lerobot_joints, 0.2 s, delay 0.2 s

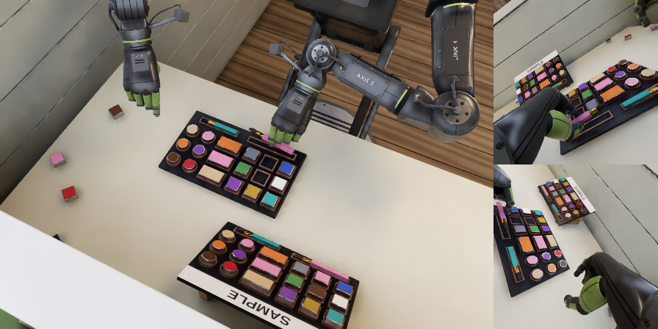R joints 82 69 -83 108 84 -53 4, 492 -271 123, 0 0 -100, 82 57 0, 26, tips 15 18 124, 15 75 125, 6 44 74, -10 40 66, -22 39 59. L joints 65 25 -90 126 16 -93 99, 419 1 56, 19 -14 -97, -98 -1 -19, 0, tips 15 -37 124, 16 -59 125, 7 -45 63, -10 -43 56, -22 -42 51. Torso joints 377. Base. Camera 1008 226 965, -47 -24 -85, -45 89 0
{"right_j1.pos": 81.7, "right_j2.pos": 69.1, "right_j3.pos": -83.0, "right_j4.pos": 107.7, "right_j5.pos": 84.3, "right_j6.pos": -53.0, "right_j7.pos": 4.2, "right_grip.pos": 27, "right_thumb_x.pos": 15.1, "right_thumb_y.pos": 18.4, "right_thumb_z.pos": 124.4, "right_index_x.pos": 14.9, "right_index_y.pos": 74.9, "right_index_z.pos": 125.2, "right_middle_x.pos": 6.1, "right_middle_y.pos": 43.6, "right_middle_z.pos": 74.2, "right_ring_x.pos": -10.0, "right_ring_y.pos": 39.9, "right_ring_z.pos": 65.9, "right_little_x.pos": -21.7, "right_little_y.pos": 39.2, "right_little_z.pos": 59.3, "left_j1.pos": 65.2, "left_j2.pos": 25.4, "left_j3.pos": -90.4, "left_j4.pos": 125.7, "left_j5.pos": 16.2, "left_j6.pos": -93.3, "left_j7.pos": 98.6, "left_grip.pos": 0, "left_thumb_x.pos": 15.5, "left_thumb_y.pos": -36.5, "left_thumb_z.pos": 124.2, "left_index_x.pos": 16.0, "left_index_y.pos": -58.5, "left_index_z.pos": 124.9, "left_middle_x.pos": 6.7, "left_middle_y.pos": -44.7, "left_middle_z.pos": 62.8, "left_ring_x.pos": -10.1, "left_ring_y.pos": -43.4, "left_ring_z.pos": 55.7, "left_little_x.pos": -21.9, "left_little_y.pos": -41.5, "left_little_z.pos": 51.2, "t1.pos": 377.2, "forward.pos": 0.0, "left.pos": 0.0, "turn_left.pos": 0.0}

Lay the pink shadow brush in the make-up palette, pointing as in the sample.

{"right_j1.pos": 81.7, "right_j2.pos": 69.1, "right_j3.pos": -83.0, "right_j4.pos": 107.7, "right_j5.pos": 84.3, "right_j6.pos": -53.0, "right_j7.pos": 4.2, "right_grip.pos": 27, "right_thumb_x.pos": 15.2, "right_thumb_y.pos": 17.9, "right_thumb_z.pos": 124.4, "right_index_x.pos": 14.8, "right_index_y.pos": 74.9, "right_index_z.pos": 125.1, "right_middle_x.pos": 6.0, "right_middle_y.pos": 43.6, "right_middle_z.pos": 74.3, "right_ring_x.pos": -10.0, "right_ring_y.pos": 40.0, "right_ring_z.pos": 66.1, "right_little_x.pos": -21.5, "right_little_y.pos": 39.2, "right_little_z.pos": 59.4, "left_j1.pos": 64.3, "left_j2.pos": 24.3, "left_j3.pos": -91.0, "left_j4.pos": 124.9, "left_j5.pos": 14.7, "left_j6.pos": -94.6, "left_j7.pos": 99.8, "left_grip.pos": 0, "left_thumb_x.pos": 17.0, "left_thumb_y.pos": -47.6, "left_thumb_z.pos": 120.9, "left_index_x.pos": 17.7, "left_index_y.pos": -47.9, "left_index_z.pos": 121.1, "left_middle_x.pos": 6.6, "left_middle_y.pos": -44.8, "left_middle_z.pos": 63.4, "left_ring_x.pos": -10.2, "left_ring_y.pos": -43.7, "left_ring_z.pos": 55.4, "left_little_x.pos": -21.3, "left_little_y.pos": -40.9, "left_little_z.pos": 51.4, "t1.pos": 377.2, "forward.pos": 0.1, "left.pos": 0.1, "turn_left.pos": 0.0}
